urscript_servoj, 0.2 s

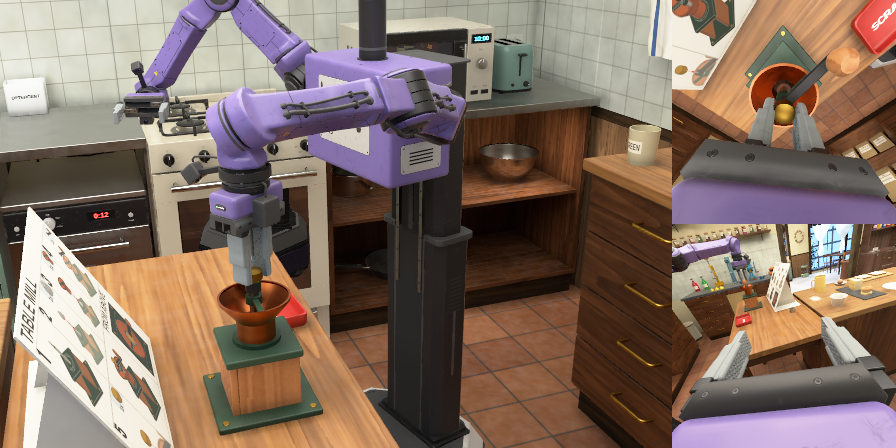R joints 152 27 -38 105 113 -118 74, 467 -368 242, 48 88 -7, 88 -48 1, 94. L joints 116 41 49 38 83 113 -118, 612 500 207, 0 0 -100, -95 -32 0, 27. Torso joints 765. Base. Camera 1027 1376 650, -50 -79 -36, -84 54 -2
servoj([2.6457, 0.4712, -0.6701, 1.8390, 1.9736, -2.0608, 1.2897]) # right
rq_move(0) # right
servoj([2.0319, 0.7122, 0.8567, 0.6579, 1.4416, 1.9745, -2.0635]) # left
rq_move(181) # left
set_torso([0.765])
set_base([0.000, 0.000, 0.0000])

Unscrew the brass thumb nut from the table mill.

servoj([2.6448, 0.4719, -0.6697, 1.8380, 1.9737, -2.0608, 1.2897]) # right
servoj([2.0269, 0.7122, 0.8700, 0.6520, 1.4293, 1.9819, -1.4489]) # left
rq_move(255) # left
set_base([0.000, 0.000, -0.0002])
